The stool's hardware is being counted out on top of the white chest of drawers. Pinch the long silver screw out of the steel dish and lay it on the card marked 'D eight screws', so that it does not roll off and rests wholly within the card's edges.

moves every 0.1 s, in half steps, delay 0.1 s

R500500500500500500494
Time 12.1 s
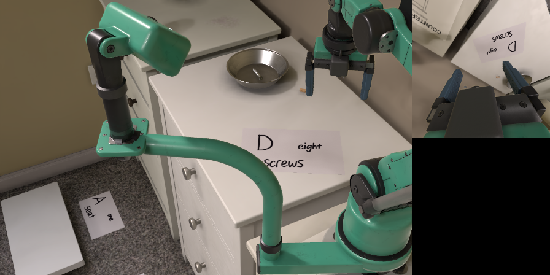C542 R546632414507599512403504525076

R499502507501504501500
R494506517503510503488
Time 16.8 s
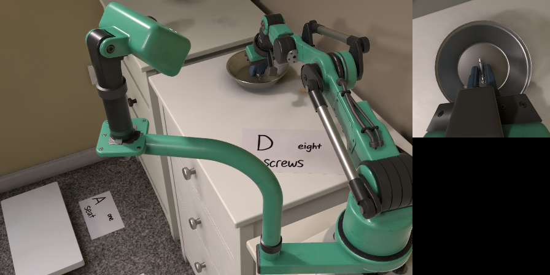C542 R520678499486590541594500533005

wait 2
R500492500
R500480500
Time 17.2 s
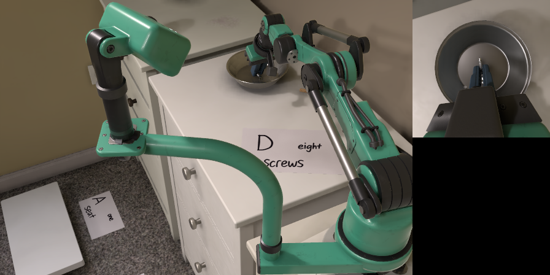C542 R520678499486590541594500533005

R500462494
R501442487
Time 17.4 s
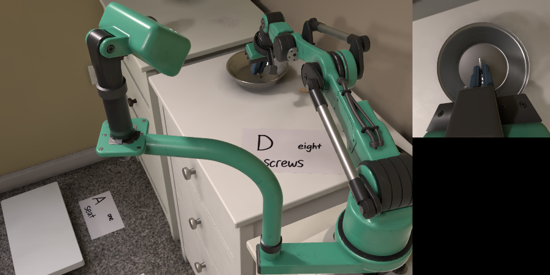C542 R520675499486590541594500533005

R501440482
R501456479
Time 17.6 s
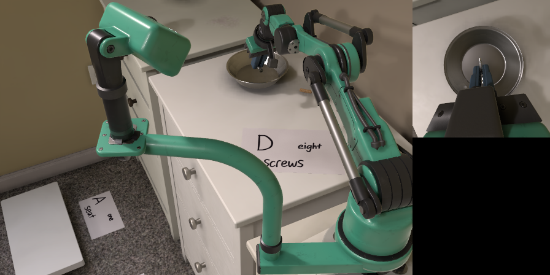C542 R520669497486590541594500533005

R501476484
R500490492
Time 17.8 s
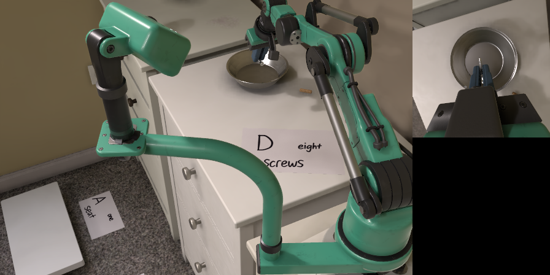C542 R520665495486590541594500533005

R500498497
hold
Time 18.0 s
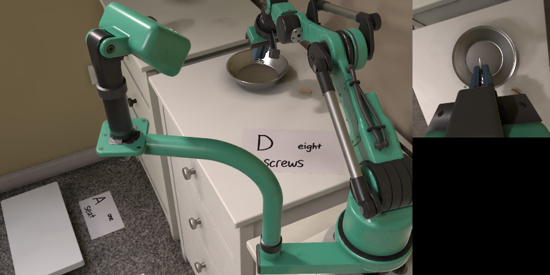C542 R520664494486590541594500533005

hold
R501498490500498500500
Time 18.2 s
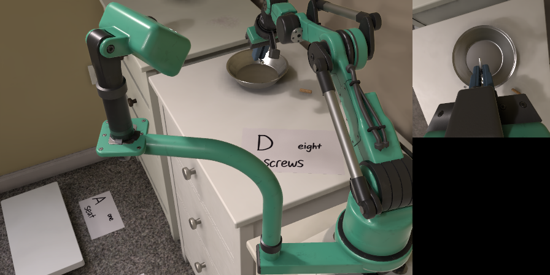C542 R521664494486590541594500533005

R501494476500492500500
R503490452497484500500
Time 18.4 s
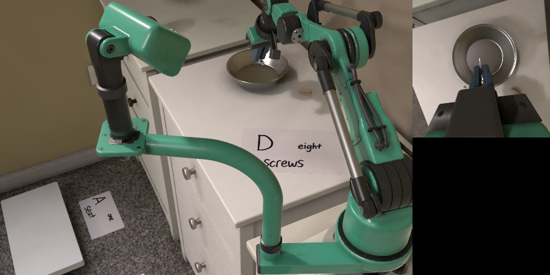C542 R521663492485590540594500535005

R504488431496476499500
R504488411497468497500
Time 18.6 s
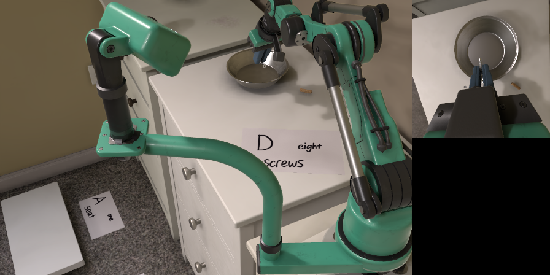C542 R521662485482591538590500543005

R505492401499464499500
R505498398497462500500
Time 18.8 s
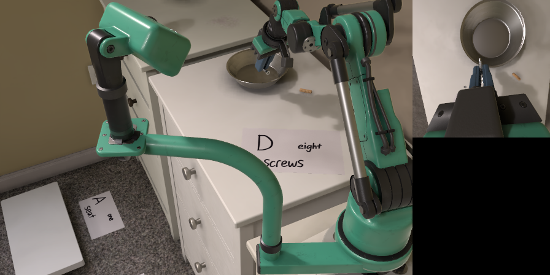C542 R521661475478591535584499554005

R505502395497462500500
R506508397499462501500
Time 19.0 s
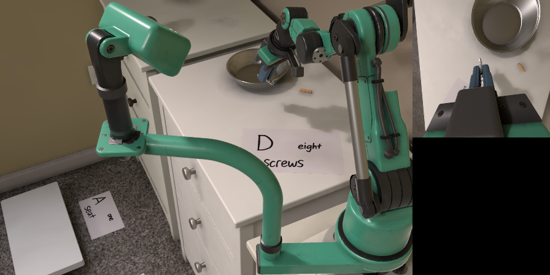C542 R522661464473591531576500565005

R507516400501464501500
R504530405501464501500
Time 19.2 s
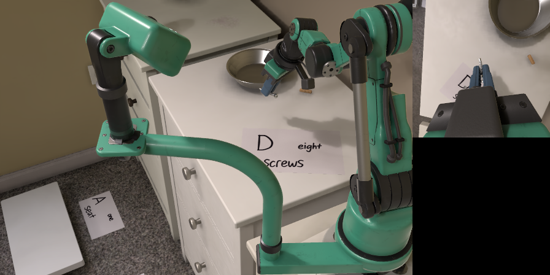C542 R522663453469591528566500575005

R504542414501464501500
R504552436499472501500
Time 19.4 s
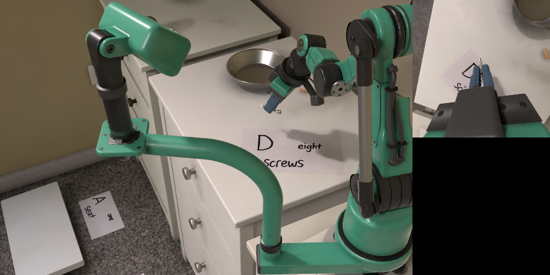C542 R523667444465590524556499583005

R501554462499482501500
R501546482
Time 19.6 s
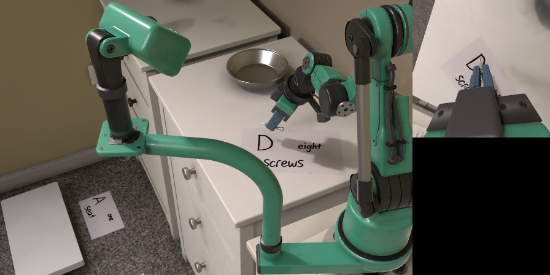C542 R523673439463590521550500587005

R501536493
R501524499
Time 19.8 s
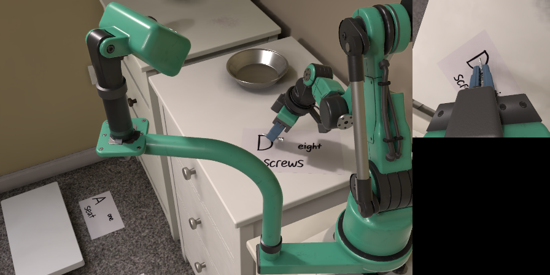C542 R523677438462590521549500587005

R500514500
R500508500
